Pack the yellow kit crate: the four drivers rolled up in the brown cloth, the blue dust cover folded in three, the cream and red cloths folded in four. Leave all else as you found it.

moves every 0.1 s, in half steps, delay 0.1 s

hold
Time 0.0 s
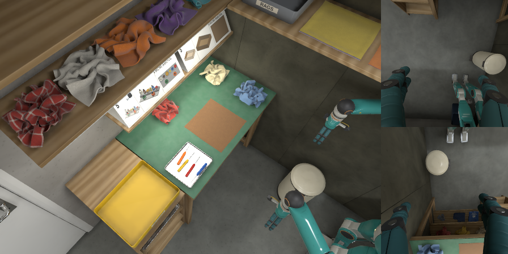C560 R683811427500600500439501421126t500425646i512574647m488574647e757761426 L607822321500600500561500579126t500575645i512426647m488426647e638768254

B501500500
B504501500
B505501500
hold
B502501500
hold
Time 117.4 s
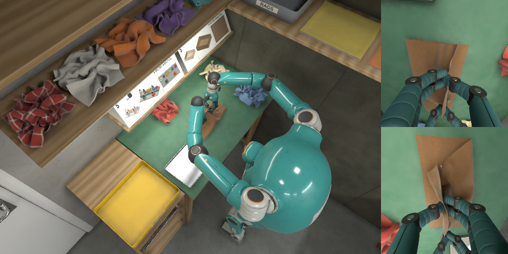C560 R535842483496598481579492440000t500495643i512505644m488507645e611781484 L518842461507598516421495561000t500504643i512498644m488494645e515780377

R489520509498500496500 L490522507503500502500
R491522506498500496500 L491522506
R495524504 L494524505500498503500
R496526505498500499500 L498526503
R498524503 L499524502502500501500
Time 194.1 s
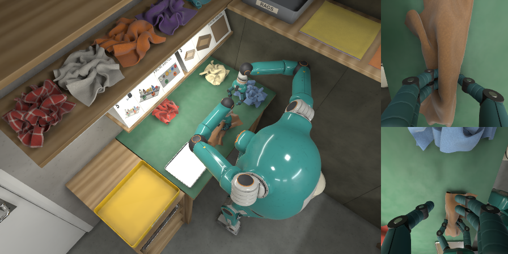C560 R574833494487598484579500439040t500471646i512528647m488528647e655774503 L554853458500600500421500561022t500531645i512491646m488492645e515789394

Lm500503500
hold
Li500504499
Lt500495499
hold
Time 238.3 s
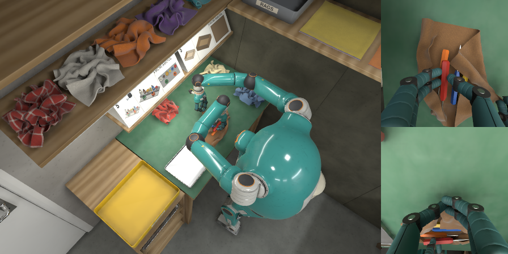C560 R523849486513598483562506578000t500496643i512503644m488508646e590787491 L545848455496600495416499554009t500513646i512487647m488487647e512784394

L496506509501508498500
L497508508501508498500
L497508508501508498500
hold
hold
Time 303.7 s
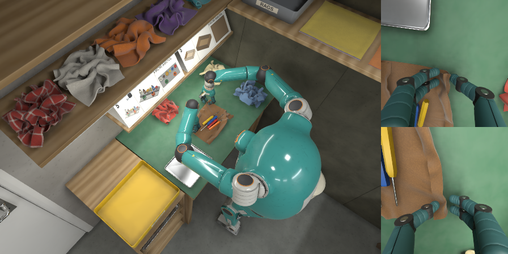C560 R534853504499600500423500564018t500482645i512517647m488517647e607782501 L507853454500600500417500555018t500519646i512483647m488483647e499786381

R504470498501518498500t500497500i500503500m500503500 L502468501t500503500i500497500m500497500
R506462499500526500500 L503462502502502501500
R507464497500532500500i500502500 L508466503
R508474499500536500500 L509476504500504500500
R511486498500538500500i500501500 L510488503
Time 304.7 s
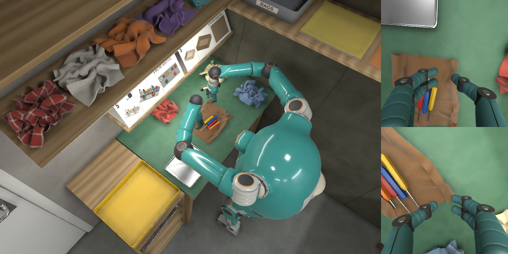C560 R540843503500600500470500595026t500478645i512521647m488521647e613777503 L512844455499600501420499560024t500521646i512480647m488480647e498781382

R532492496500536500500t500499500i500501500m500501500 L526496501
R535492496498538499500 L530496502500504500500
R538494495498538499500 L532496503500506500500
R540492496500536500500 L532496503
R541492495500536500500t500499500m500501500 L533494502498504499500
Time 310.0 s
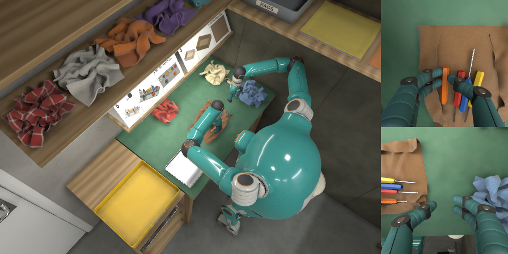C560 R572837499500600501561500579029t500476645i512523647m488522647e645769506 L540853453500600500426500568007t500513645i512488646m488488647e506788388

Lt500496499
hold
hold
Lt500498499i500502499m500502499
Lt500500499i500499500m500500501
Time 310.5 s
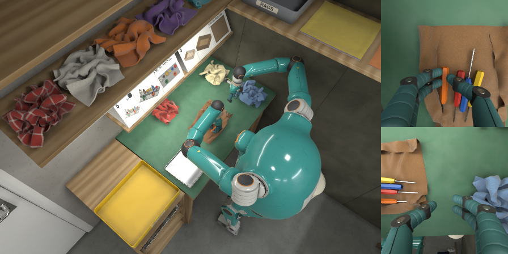C560 R572837499500600501561500579029t500476645i512523647m488522647e645769506 L540853453500600500426500568006t500512645i512489646m488489646e506788388

Lt500501500i500498500m500498500
Lt500503500i500497500m500497500
Li500497500m500497500
hold
hold
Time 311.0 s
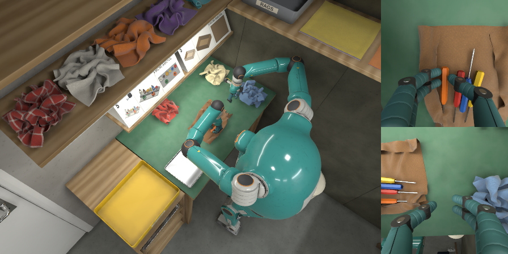C560 R572837499500600501561500579029t500476645i512523647m488522647e645769506 L540853453500600500426500568012t500515645i512485646m488486646e506788388

Lt500501500i500499500m500498500
L500500500t500502500
L500504500
Li500499500
hold
hold
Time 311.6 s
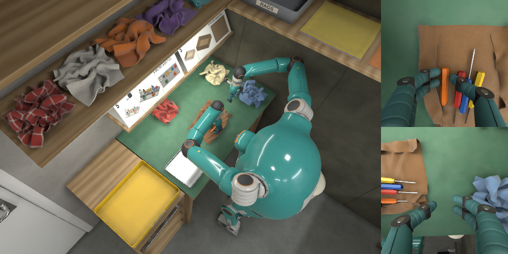C560 R572837499500600501561500579029t500476645i512523647m488522647e645768506 L540854453500600500426500568016t500517645i512484646m488484646e507788387

hold
hold
Lt500497500i500503500m500503500
Li500504500m500504500
Lt500496500
Lt500496500i500504500m500504500
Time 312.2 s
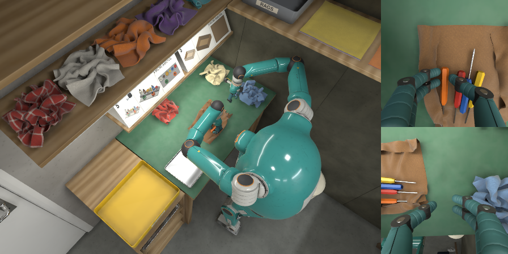C560 R572837499500600501561500579029t500476645i512523647m488522647e645768506 L540854453500600500426500568013t500516645i512485646m488486646e507788388

L500502500t500500501i500501500m500501500
Lt500497499i500503499m500503499
Lt500493497i500505498m500505498
Lt500491495i500506497m500506497
Lt500492496
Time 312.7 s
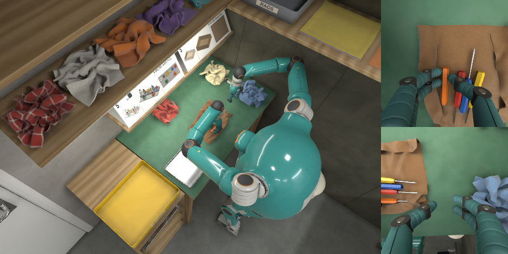C560 R572837499500600501561500579029t500476645i512523647m488522647e645768506 L540854453500600500426500568010t500514645i512487646m488487646e507788387

Lt500491497i500507498m500507498
hold
hold
L498500499
L495500496
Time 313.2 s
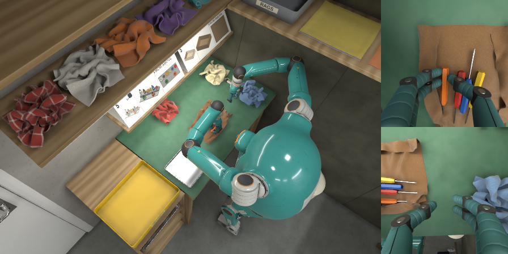C560 R572837499500600501561500579029t500476645i512523647m488522647e645768506 L540854453500600500426500568009t500513645i512487646m488488646e507788387

L493498493
L493498493
L493498493
L491498491t500496498i500504498m500504498
L491498491
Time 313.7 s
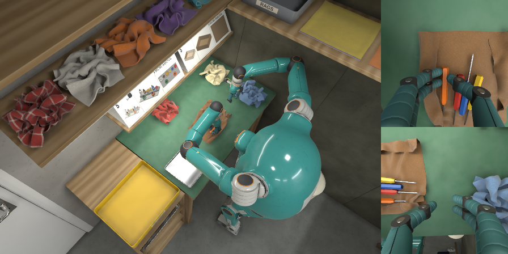C560 R572837499500600501561500579029t500476645i512523647m488522647e645769506 L539853451500600500426500568006t500512645i512488646m488489646e505788386

L491500491
L491502491i500502500m500502500
L491500491
L491500491t500498500e493508490
L491500491
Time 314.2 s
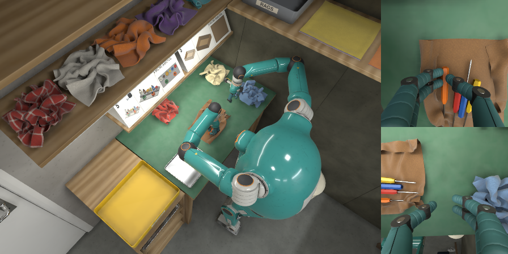C560 R572837499500600501561500579029t500476645i512523647m488522647e646769506 L536853449500600500426500568003t500510644i512490646m488491646e503788384

L491500491
R500500500 L502500501i500502499
L505502506t500498499i500503499m500502499
hold
hold
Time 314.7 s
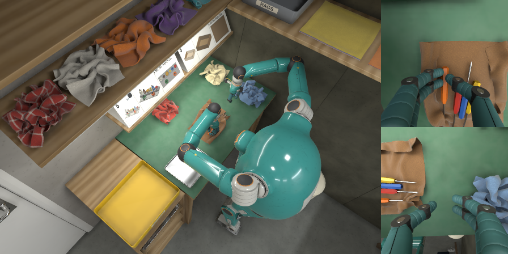C560 R572837499500600501561500579029t500476645i512523647m488522647e646769506 L536853449500600500426500568002t500510644i512491645m488491646e502789383

L500502500m500502500
Li500502500
R498500499500502500500
R498500496500508500500
R497502490500514500500
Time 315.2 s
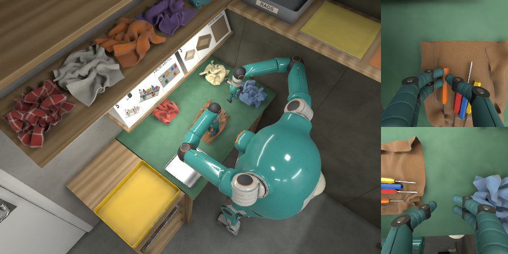C560 R572837499500600501562500578029t500476645i512523647m488522647e645769506 L536853449500600500426500568002t500510644i512491646m488491646e502789383

R495502489500518500500
R497502490500518500500
R497502490500516500500
R498504489500516500500 Lt500499500
R497504488500518500500 Li500501500m500501500
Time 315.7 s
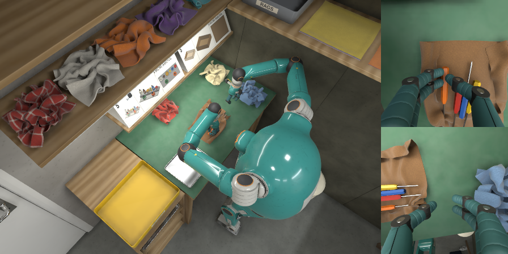C560 R571838496500600501574499568029t500476645i512523647m488522647e644770506 L536853449500600500426500568001t500510644i512491646m488491646e502789383

R495502489500518500500 Lt500501500i500499500m500499500
R497502490498518499500
R497502490498518499500
R497504490500518500500 Lt500501500i500499500m500499500
R495504489500518500500 Li500499500m500499500
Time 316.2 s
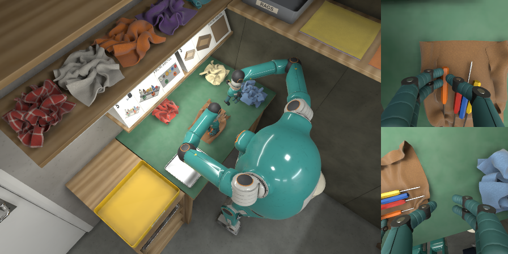C560 R570838493501600500584499554029t500476645i512523647m488522647e643771506 L536853449500600500426500568003t500511644i512490646m488491646e502789383

R495504489500518500500 Lt500502500i500498500m500498500
R497504490500518500500 Lt500503500i500497500m500497500
R497504490500518500500 Lt500503500i500497500m500497500
R497504490500518500500 L500500500501502498500i500498500m500498500
R495504489500520500500 Li500498500m500498500
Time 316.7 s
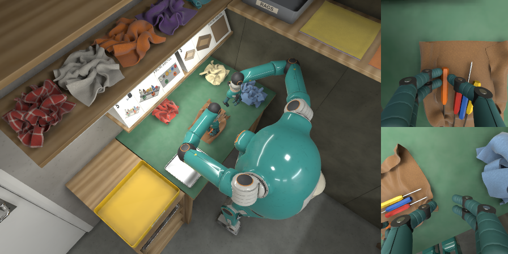C560 R569839491500600500592500539029t500476645i512523647m488522647e642773506 L536853449500600500426500568009t500514644i512487646m488488646e502789383

R495504489500520500500 L500500500500500500500t500501501i500498501m500497501
R497504490500520500500 Lt500502501i500498501
R497504490500520500500 Lt500503501i500497501m500497501
R495504489499520502500
R495506489499522502500 Lm500498500
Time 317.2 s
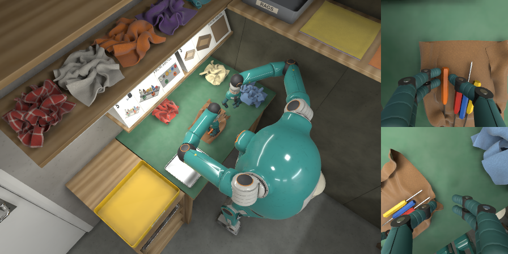C560 R568840488500600500598500520029t500476645i512523647m488522647e640775506 L536853449500600500427500568014t500516645i512485647m488485647e502789383

R497506490500522500500t500501500i500499500m500499500
R497506490500520500500
R497506490500518500500 Lt500501500
R497506490500518500500 L502500501
R496506492498518499500
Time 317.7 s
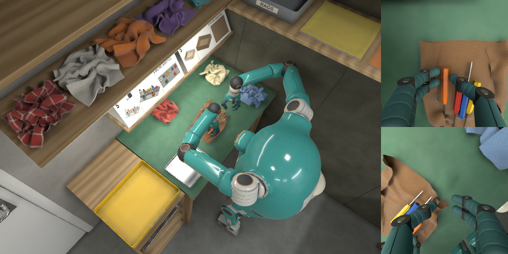C560 R567842485500600500600500501028t500477645i512522647m488522647e639777506 L536853449500600500427500568017t500518645i512484647m488483647e502789383

R496506492498518499500 L502500501
R496506492500518500500
R497506490500518500500 L500500503
R497506490500518500500 L502500504
R496506492500518500500 L503502502
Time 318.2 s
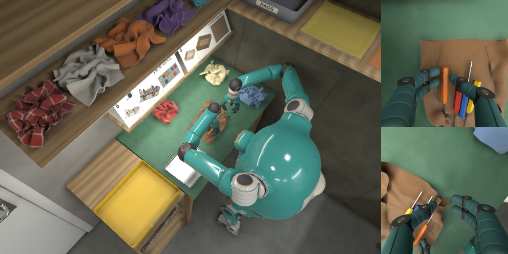C560 R566844483500600500599500484027t500477645i512522647m488522647e637779505 L536853449500600500427500568018t500518645i512484647m488483647e502789383

R496506492500518500500
R496506492500518500500 L502500501
R494506491500520500500 L503500502
R496508492500520500500 L503500502
R496508492500522500500 L503502502
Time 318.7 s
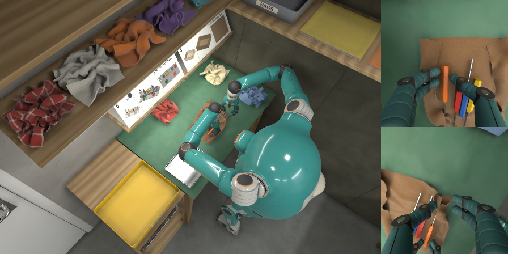C560 R565845481500600500594500466027t500477645i512522647m488522647e636782505 L537853450500600500427500568018t500518645i512484647m488483647e503789384

R497508493500524500500
R497508493500526500500 L502500501
R497510493500524500500 L502500501
R498512496501518498500 L502502501
R500512500501510498500
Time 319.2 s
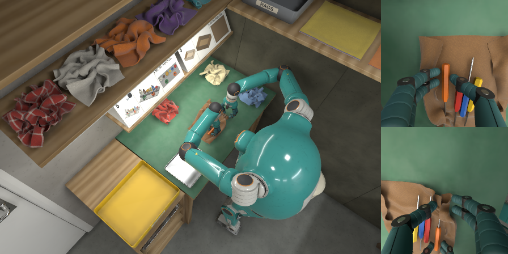C560 R564848479500600500585500447027t500477645i512522647m488522647e634784504 L538853450500600500427500568018t500518645i512484647m488483647e503789384

R500510500500506500500 L500502500
R500510500500506500500 L502502501
R498512499500506500500
R500512497500506500500 L500504500
R501512498
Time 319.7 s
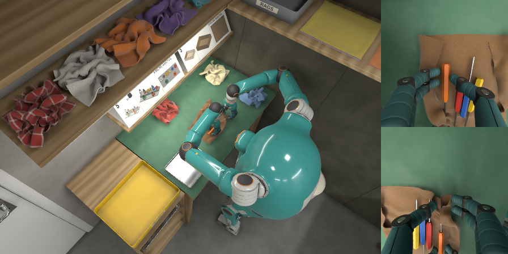C560 R564851479500600500581500441027t500477645i512522647m488522647e634787504 L538854450500600500427500568018t500518645i512484647m488483647e504789384

R500512500500502500500 L500504500
R500512500
R500510500500502500500 L500504500
R500506500 L499502502
hold
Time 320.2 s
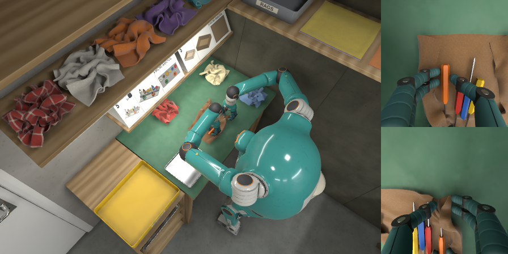C560 R564854479500600500579500439027t500477645i512522647m488522647e634788503 L538855450500600500427500568018t500518645i512484647m488483647e504790384

hold
hold
Rt500505500i500494500m500495500 Lt500496500i500505500m500505500
hold
Ri500494500m500495500 Lt500496500i500506500m500505500
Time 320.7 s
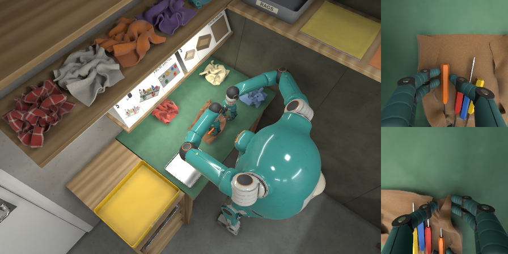C560 R564854479500600500579500439024t500479645i512520647m488520647e634788503 L538855451500600500427500568015t500517645i512485647m488485647e504790384

Rt500505500i500494500m500495500 Lt500501500i500501499m500505500
Rt500505500i500494500m500495500 Lt500497499i500504498m500503499
Rt500505500i500494500m500495500 Lt500493498i500507498m500505498
Rt500505500i500494500m500495500 Lt500489496i500509497m500507497
Rt500505500i500494500m500495500
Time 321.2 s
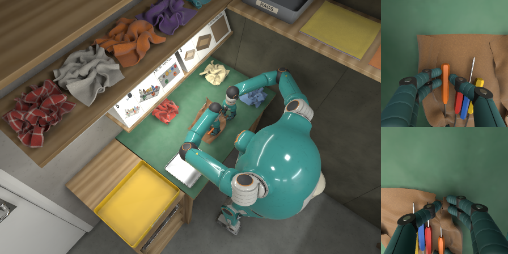C560 R564854479500600500579500439009t500486645i512511647m488513647e634788503 L538855451500600500427500568012t500516646i512487647m488488647e504790385

Rt500505500i500494499m500494500
Rt500505500i500493499m500494500
R500502500t500506500i500494500m500494500
Rt500506499i500494499m500493499
Rt500502499i500495499m500492499
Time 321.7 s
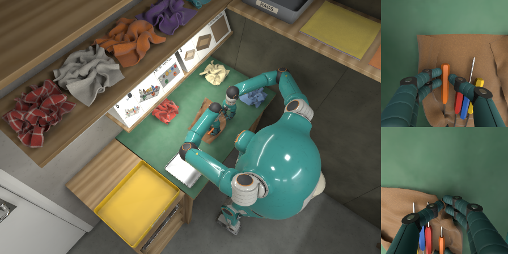C560 R564854479500600500579500439000t500490647i512505648m488508648e634788503 L538855451500600500427500568011t500515645i512487647m488488647e504790385

Rt500507497m500494497
Rt500511495i500492496m500492496
Rt500514494i500491495m500490495
L500500500
Ri500491496
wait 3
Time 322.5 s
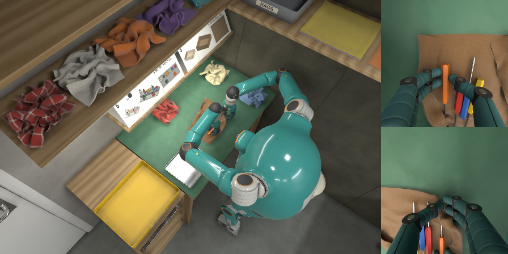C560 R564854479500600500579500439000t500490647i512504647m488506648e634788503 L538855451500600500427500568011t500515645i512487647m488488647e504790385

hold
hold
hold
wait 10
R502502501
R503502502
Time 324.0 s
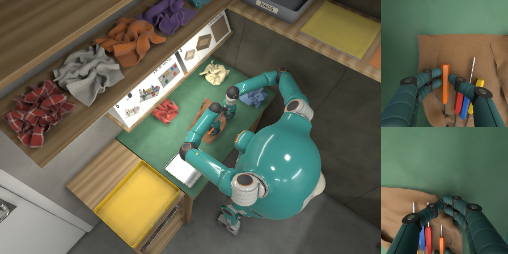C560 R564854479500600500579500439000t500490647i512504647m488506648e634788503 L538855451500600500427500568011t500515645i512487647m488488647e504790385

R506502505 L498500499
R509500509 L498500496
R509500509 L498500496
R498500499500500500500 L500500500
R497502498
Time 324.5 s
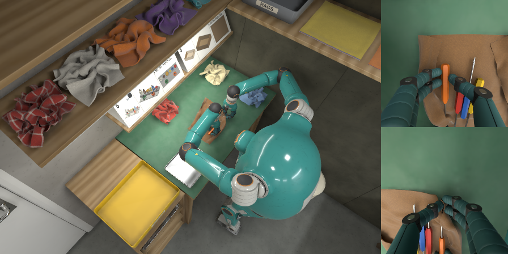C560 R565854480500600500579500439000t500490647i512504647m488506647e635788503 L538855450500600500427500568011t500516645i512487647m488488647e504790384

hold
hold
hold
hold
hold
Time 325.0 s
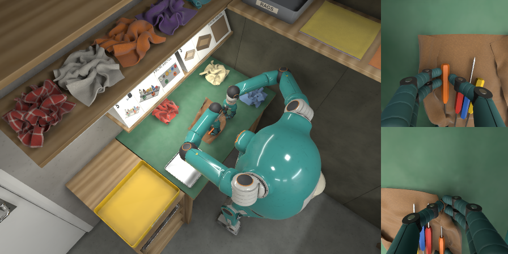C560 R565854479500600500579500439000t500491647i512504647m488506647e635788503 L538855450500600500427500568011t500516645i512487647m488488647e504790384

hold
hold
hold
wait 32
R500502500500502500500
Rt500517492i500487494m500487494 Lt500486494i500511496m500510496
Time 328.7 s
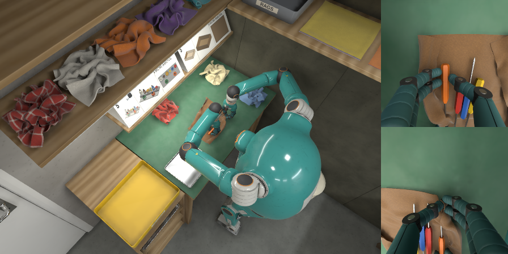C560 R565854479500600500579500439000t500491647i512504647m488506647e635788503 L538855450500600500427500568011t500516645i512487647m488488647e504790384

Rt500520490i500485493m500485493 Lt500483492i500514494m500512494
Ri500484492 Lt500482492
hold
Lm500512495
Rt500520489
hold
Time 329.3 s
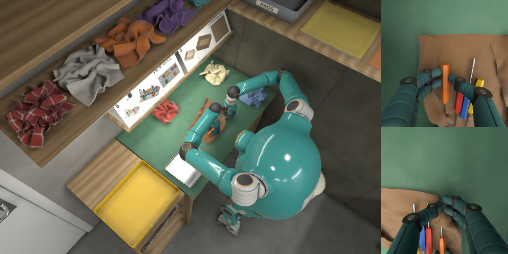C560 R565854479500600500579500439000t500491646i512504647m488506647e635788503 L538855450500600500427500568010t500515645i512487647m488488646e504790384

hold
Rt500520490
hold
R502502501
R503502502
R504502505 L498500499
R505502506 L497500498
R509500509
R509500511 L495500496
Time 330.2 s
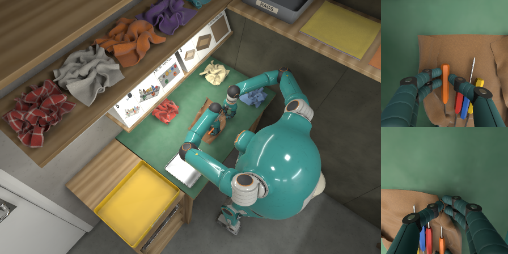C560 R565854480499600500579500439000t500491646i512504647m488506647e636788503 L538855450500600500427500568010t500515645i512487647m488488646e504790384

R509500511
R507500507 L498498499
R507500507 L500498497
R507500507
R507500507 L498500499
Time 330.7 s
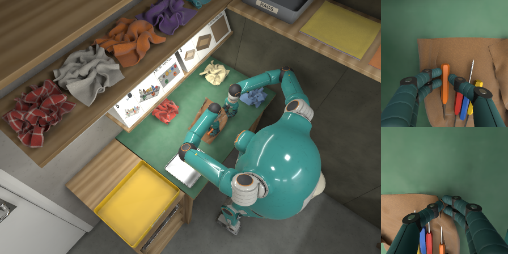C560 R567853482500600500579500439000t500491646i512504647m488505647e638786503 L537854450500600500427500568010t500515645i512487647m488488646e503790384

R507498507 L498500499
R507498507 L498500499
R505500506500500497500 L500500497
hold
R502500501500500500500 L498500499
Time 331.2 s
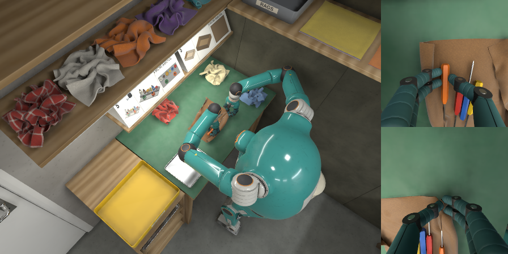C560 R569853484501600500579499439000t500491646i512504647m488505647e640785504 L537854449500600500427500568010t500515645i512487647m488488646e503790383

hold
hold
R502502501
hold
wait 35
L498500499
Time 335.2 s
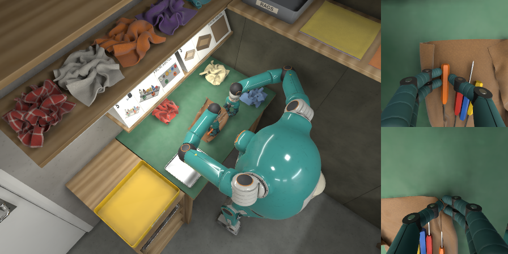C560 R569853484500600500579500439000t500491646i512504647m488505647e640785504 L537854449500600500427500568010t500515645i512487647m488488646e503790383

L497500498
L495498496
L495498494
L493498493
L491498491
L491496491
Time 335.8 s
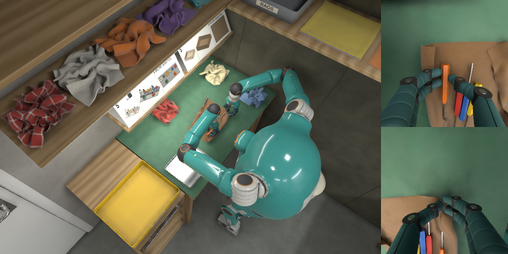C560 R569853484500600500579500439000t500491646i512504647m488505647e640785504 L536854448500600500427500568010t500515645i512487646m488488646e502789382

L491496491
L491498491
Rm500486493 L496498495
hold
L498500499
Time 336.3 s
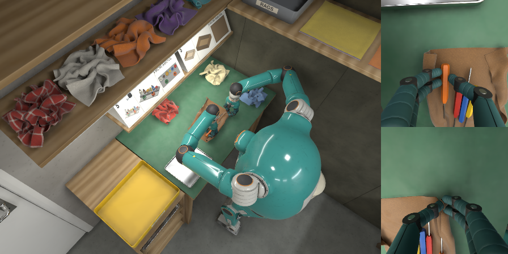C560 R569853484500600500579500439000t500491646i512504647m488505647e640785504 L534853446500600500427500568010t500515645i512487646m488488646e500789380

L500500500
hold
hold
L500500500500498500500
L500498500
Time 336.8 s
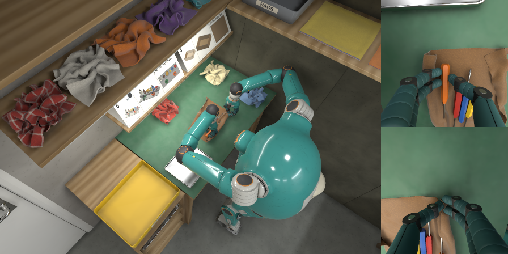C560 R569853484500600500579500439000t500491646i512504647m488505647e640785504 L534853446500600500427500568010t500515645i512487646m488488646e500789380

L500492500
L500488500
L499488502
L499488502
L498488503
